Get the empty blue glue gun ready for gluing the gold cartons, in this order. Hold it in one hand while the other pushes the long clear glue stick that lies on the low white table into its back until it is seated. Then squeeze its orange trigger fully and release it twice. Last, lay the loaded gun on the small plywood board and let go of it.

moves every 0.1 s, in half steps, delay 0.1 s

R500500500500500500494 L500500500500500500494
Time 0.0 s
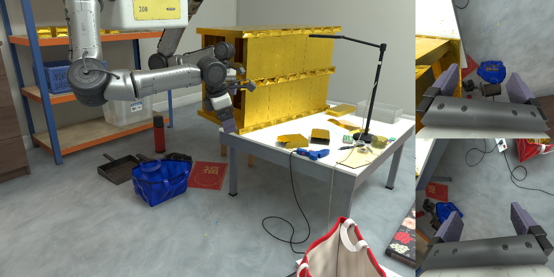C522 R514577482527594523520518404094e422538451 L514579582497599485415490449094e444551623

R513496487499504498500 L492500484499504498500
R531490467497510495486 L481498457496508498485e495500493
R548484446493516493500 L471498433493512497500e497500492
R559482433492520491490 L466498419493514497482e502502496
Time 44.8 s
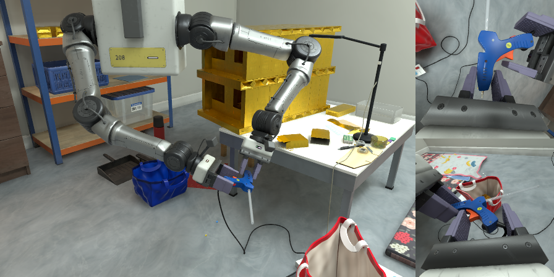C522 R518613450590535472473494404065e404574493 L529616465464584459407467514032e585532539

hold
hold
R509500489497504499529
R509498492500500500500
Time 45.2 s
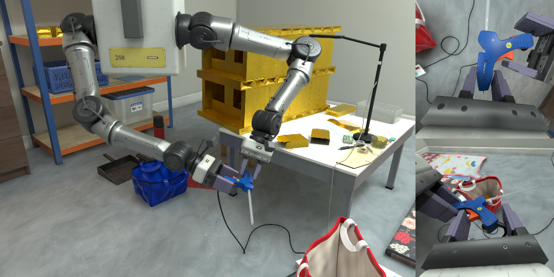C522 R518613450590535473473494404064e404573493 L529616465464584459407467514032e585532539

R509496492499498498500
R508498490499498498500
R506500491502498499500
R501502494503498501500
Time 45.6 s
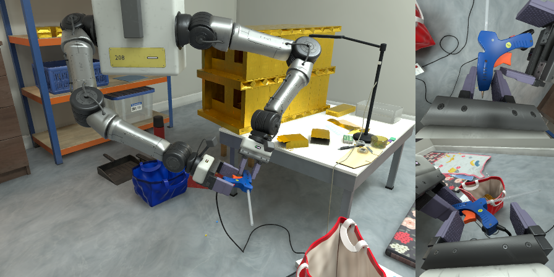C522 R518612450591535478478495403094e405564485 L528616465464584459407466513032e585532540

hold
hold
R496502498
hold
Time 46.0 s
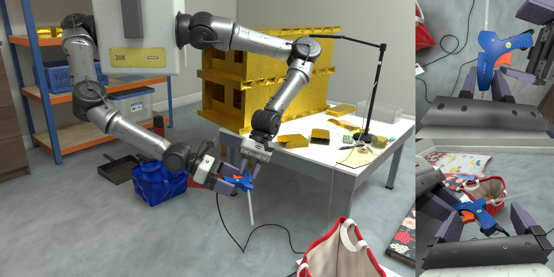C522 R518612449591535479479496402094e407559482 L528616466464584459407466513031e585532540

hold
hold
hold
hold
hold
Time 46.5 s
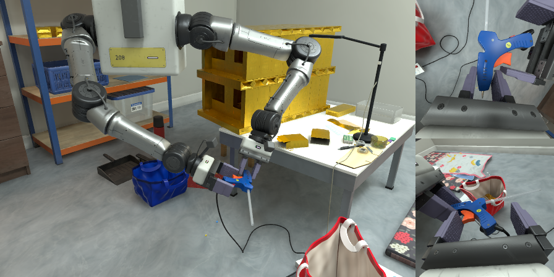C522 R518612449591535479479496402094e407559482 L528616465464584459407466513031e585532540

hold
R478488507
R453474513e414580530 L503500501
R437460514e409570530 L519498514
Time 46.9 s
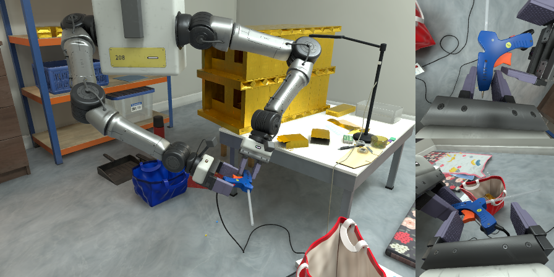C522 R515611450591535479479496402094e397568486 L529616465464584459407466513031e585532539

R439444513e421548523 L542496522502500499500e510398447
R454442507 L557494524
R475448502 L563490525503502498500
R482454502 L565488528
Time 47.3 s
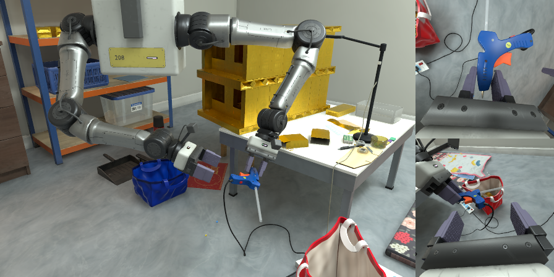C522 R504601453591536478478496402094e385575489 L535616470464584460407466513031e586514529

R486470507 L572492538504500499500
R491490508 L580494550506500498500
L590492550505500497500
L596490546503500498500e492454496
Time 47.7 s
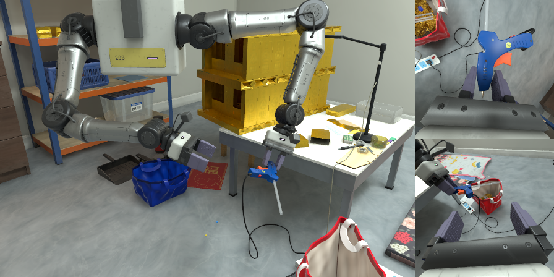C522 R500595453591535478479496402094e381576489 L551614478465586463406467512031e585500527

L595488544504500499500e492464491
L594490545505500497500e493472493
L590494547503502493500
L592496549499500491500
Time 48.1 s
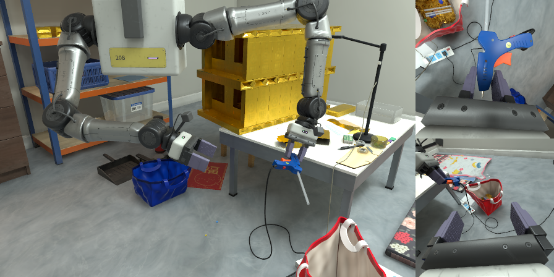C522 R501594453591535478479496402094e381576489 L575611489467588466406469512031e583491526

L592496546495500489500
L594496545493500486500
L595498544492500484500
L595498544492502484500
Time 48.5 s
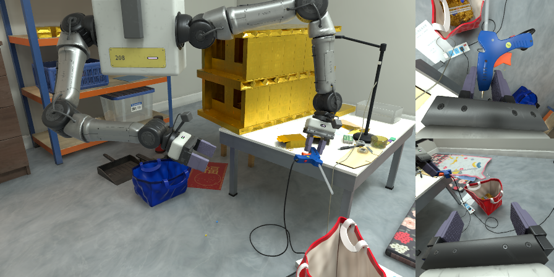C522 R501595453591535479479496402094e381576489 L592610498473589463404476513031e584491530

L595498547493502486500
L594496545493500486500e505520507
L595496544492500484500
L595498544492500484500
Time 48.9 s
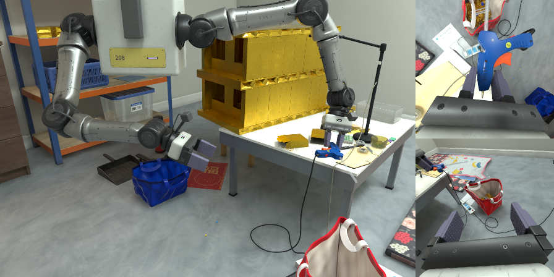C522 R501595453591535479479496402094e381576489 L616610510484589457402490515031e586497533

L594506545493500486500
L592514546495500489500
L586524541497500492500
L579534538498500494500
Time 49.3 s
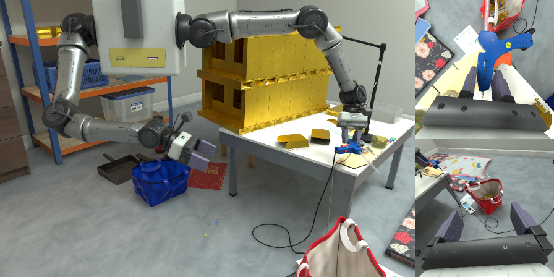C522 R501595453591535479479496402094e381576489 L634611518491588454401499515031e587506536

L558544528499498496500
L529552514501498497500
L511548505
L500536500
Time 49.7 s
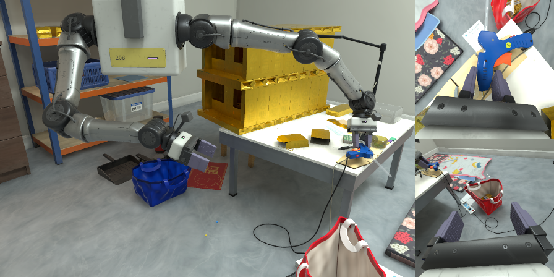C522 R501595453591535479479496402094e381576489 L646620524494588453401502516031e586527540

L500520500
hold
hold
hold
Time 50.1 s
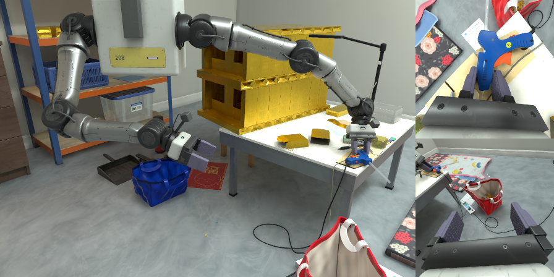C522 R501595453591535479479496402094e381576489 L646625524494588453401502515031e585534541

hold
hold
hold
R504500502 L502500503
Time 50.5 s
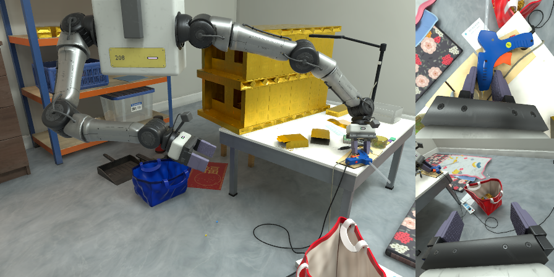C522 R501595453591535479479496402094e381576489 L646625524494588453401502515031e585533541

hold
R501500502 L502498503
hold
hold
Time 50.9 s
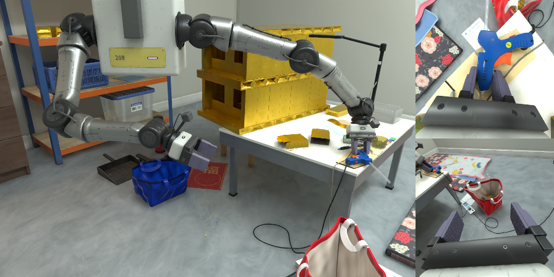C522 R501595453591535479479496402094e382576489 L646625525494588453401502515031e585534541

hold
hold
L503500501500500500516
hold
hold
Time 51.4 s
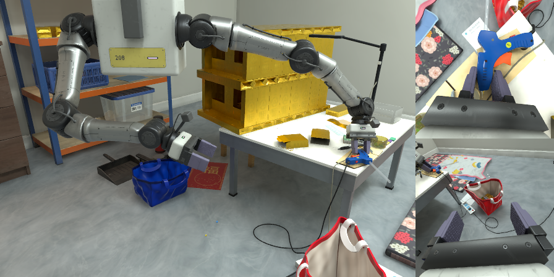C522 R501595453591535479479496402094e382576489 L646625525494588453401502515031e585534541

hold
hold
hold
L497490499
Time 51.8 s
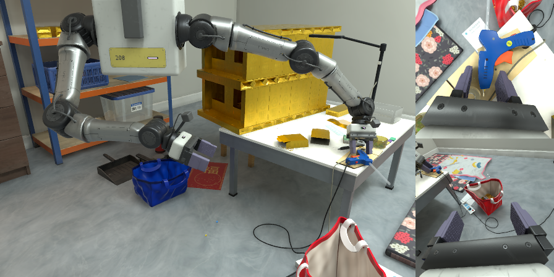C522 R501595453591535479479496402094e382576489 L647625525494588453401502515047e585534541

L498466501
L501442502500500500505
L502426503
L503420508500500500513
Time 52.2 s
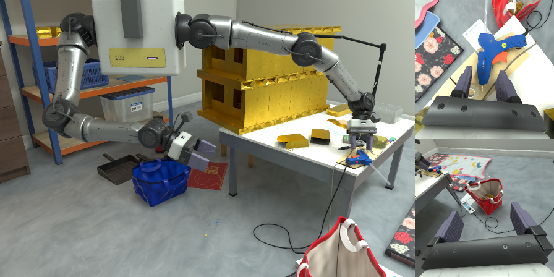C522 R501595453591535479479496402094e382576489 L646616525495588453401502515047e587520539

L502418511
L500424510500500500519
L500434510
L499452506
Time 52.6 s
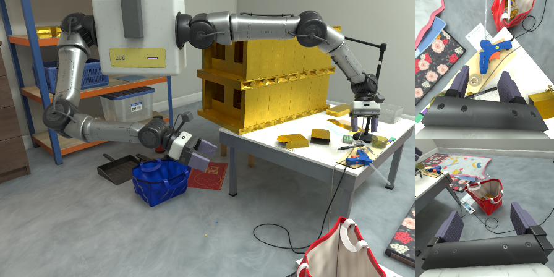C522 R501595453591535479479496402094e382576489 L647601527495588453401503515063e587508536

L499476503
hold
hold
hold
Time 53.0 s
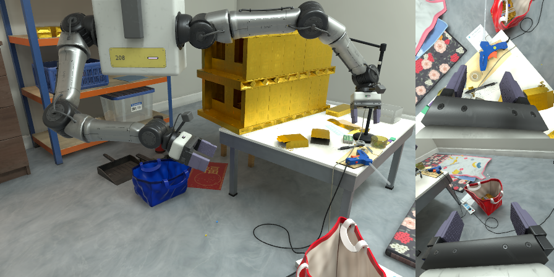C522 R501595453591535479479496402094e382576489 L647594528495588453401502515066e587503535

hold
L502500499
L501500497
hold
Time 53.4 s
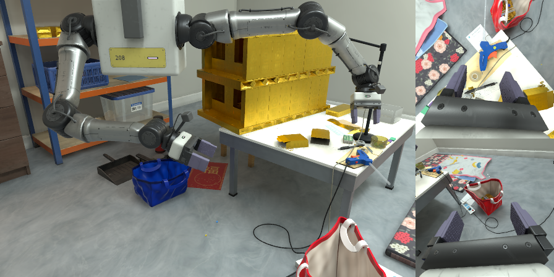C522 R501595453591535479479496402094e382576489 L647595528495588453401502515066e587503535

hold
hold
hold
hold
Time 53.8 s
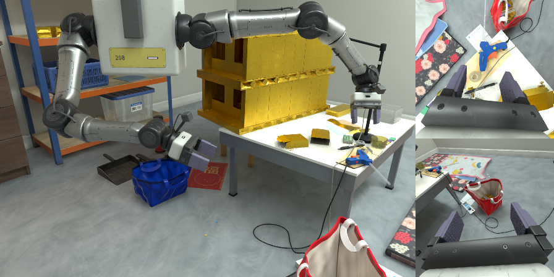C522 R501595453591535479479496402094e382576489 L647595528495588453401502515066e587503535

hold
hold
hold
hold
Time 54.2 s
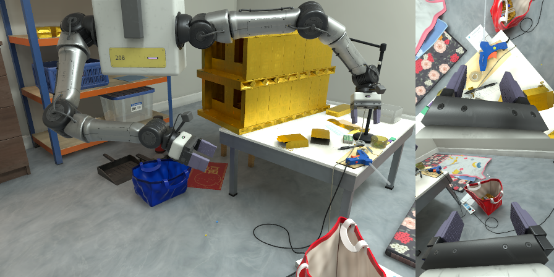C522 R501595453591535479479496402094e382576489 L647595528495588453401502515066e587503535

done
